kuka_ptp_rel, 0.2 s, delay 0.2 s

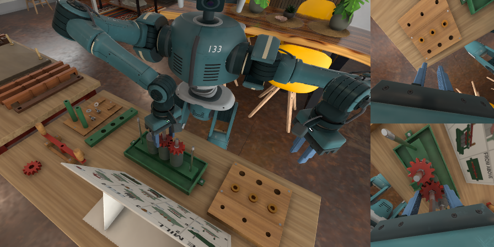R joints 117 15 -114 113 -71 66 23, 349 -14 941, 0 0 -100, 91 -41 0, 56. L joints 89 91 -67 125 103 -107 -18, 306 386 1029, 1 0 -100, -82 -58 -1, 27. Torso joints 358. Base. Camera 740 201 1475, -66 -24 -72, -38 92 5

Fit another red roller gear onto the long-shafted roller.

R: PTP_REL {A1 -0.03, A2 -0.17, A3 0.09, A4 -0.25, A5 0.11, A6 0.09, A7 -0.07}
R: GRIP(46.1)
